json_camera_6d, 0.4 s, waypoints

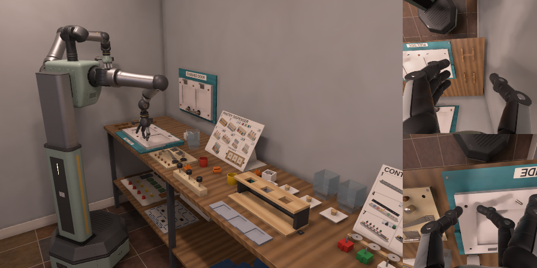R -386 24 2147, -1 95 32, -55 -27 79, 26, tips 0 -23 145, 23 103 129, 0 21 147, -23 101 131. L -752 -486 2504, 0 95 31, -43 -28 86, 76, tips 0 48 145, 23 -46 147, 0 -46 146, -23 -46 147. Base. Camera 1619, 0 -95 -32
{"right": {"position": [-0.386, 0.024, 2.147], "rotation": [-0.834, 0.173, -0.524, -0.552, -0.272, 0.788], "gripper": 0.026, "thumb": [0.000, -0.023, 0.145], "index": [0.023, 0.103, 0.129], "middle": [0.000, 0.021, 0.147], "ring": [-0.023, 0.101, 0.131]}, "left": {"position": [-0.752, -0.486, 2.504], "rotation": [-0.901, 0.132, -0.413, -0.434, -0.278, 0.857], "gripper": 0.076, "thumb": [0.000, 0.048, 0.145], "index": [0.023, -0.046, 0.147], "middle": [0.000, -0.046, 0.146], "ring": [-0.023, -0.046, 0.147]}, "base": [0.000, 0.000, 0.000]}

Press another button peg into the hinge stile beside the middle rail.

{"right": {"position": [-0.307, 0.077, 2.010], "rotation": [-0.834, 0.183, -0.520, -0.552, -0.274, 0.788], "gripper": 0.027, "thumb": [0.000, -0.023, 0.145], "index": [0.023, 0.103, 0.129], "middle": [0.000, 0.021, 0.147], "ring": [-0.023, 0.103, 0.129]}, "left": {"position": [-0.753, -0.486, 2.503], "rotation": [-0.901, 0.132, -0.413, -0.434, -0.279, 0.857], "gripper": 0.076, "thumb": [0.000, 0.048, 0.144], "index": [0.023, -0.046, 0.147], "middle": [0.000, -0.046, 0.146], "ring": [-0.023, -0.046, 0.147]}, "base": [0.000, 0.000, 0.000]}
